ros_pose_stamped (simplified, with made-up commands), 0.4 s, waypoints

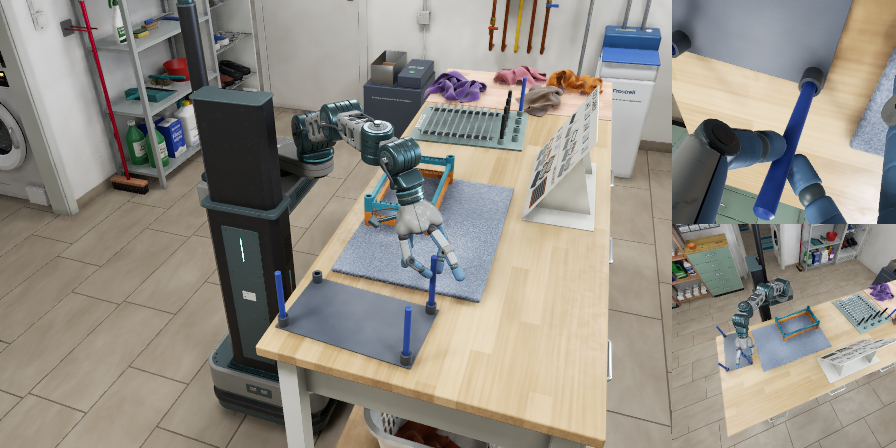R -425 -616 1009, -24 -37 -90, 79 -62 4, 6, tips 0 -12 156, 109 0 150, 0 13 157, -97 0 156. Base. Camera -1457 -819 1812, 77 32 -55, 36 -93 -4
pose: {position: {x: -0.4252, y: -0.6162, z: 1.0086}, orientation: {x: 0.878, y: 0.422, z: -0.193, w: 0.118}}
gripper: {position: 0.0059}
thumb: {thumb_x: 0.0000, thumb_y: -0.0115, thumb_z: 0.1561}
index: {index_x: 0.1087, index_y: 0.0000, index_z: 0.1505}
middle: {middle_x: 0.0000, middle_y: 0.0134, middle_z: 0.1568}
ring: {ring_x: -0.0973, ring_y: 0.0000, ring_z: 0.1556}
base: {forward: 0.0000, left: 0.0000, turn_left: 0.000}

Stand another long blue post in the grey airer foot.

pose: {position: {x: -0.4240, y: -0.6166, z: 0.9814}, orientation: {x: 0.879, y: 0.422, z: -0.187, w: 0.115}}
gripper: {position: 0.0000}
thumb: {thumb_x: 0.0000, thumb_y: 0.0189, thumb_z: 0.1340}
index: {index_x: 0.1094, index_y: 0.0000, index_z: 0.1506}
middle: {middle_x: 0.0000, middle_y: -0.0362, middle_z: 0.1041}
ring: {ring_x: -0.0974, ring_y: 0.0000, ring_z: 0.1555}
